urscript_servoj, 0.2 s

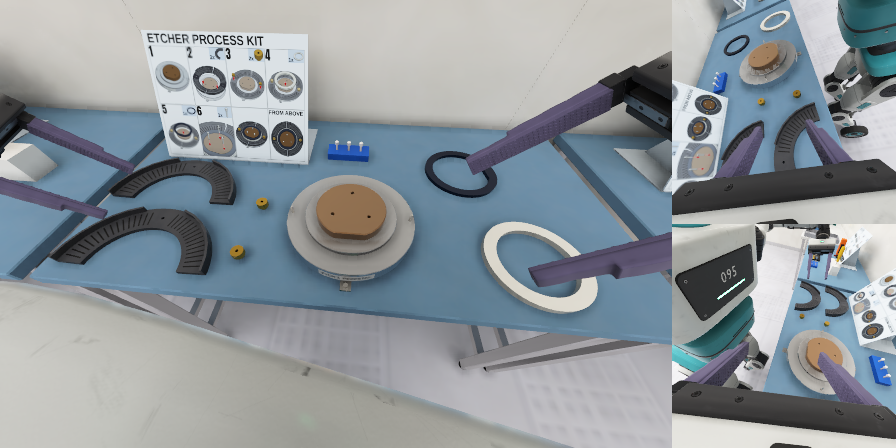R joints 72 54 -39 115 -50 89 -37, 328 -106 248, -20 73 -65, 96 28 2, 128. L joints 78 112 -71 99 -42 88 -95, 310 452 154, 26 -64 -73, -97 -16 -20, 80. Torso joints 312. Camera 142 19 413, 59 16 -79, 26 -97 0
servoj([1.2595, 0.9422, -0.6729, 2.0018, -0.8723, 1.5616, -0.6523]) # right
rq_move(0) # right
servoj([1.3643, 1.9524, -1.2391, 1.7293, -0.7303, 1.5378, -1.6535]) # left
rq_move(96) # left
set_torso([0.312])

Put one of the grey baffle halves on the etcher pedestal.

servoj([1.2593, 0.9421, -0.6730, 2.0010, -0.8714, 1.5624, -0.6530]) # right
servoj([1.2881, 1.8108, -1.2089, 1.5690, -0.8612, 1.5955, -1.6258]) # left
